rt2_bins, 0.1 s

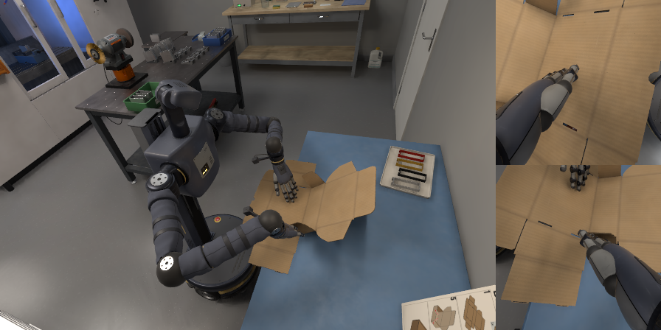R 508 -237 904, -9 -27 -96, 31 91 -29, 29, tips 55 104 74, 27 143 98, 4 153 102, -18 142 102, -40 123 85. L 411 106 844, -23 22 -95, -70 64 32, 31, tips 56 -104 74, 26 -144 97, 5 -155 100, -17 -145 97, -40 -121 88. Base. Camera 676 -713 1783, -33 66 -67, 93 34 -12

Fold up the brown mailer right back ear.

0 122 143 128 125 128 112 174 128 128 128 128 128 128 128 128 128 128 128 128 128 128 128 128 128 128 128 128 128 213 128 128 128 128 128 128 128 128 128 128 128 128 128 128 128 128 128 128
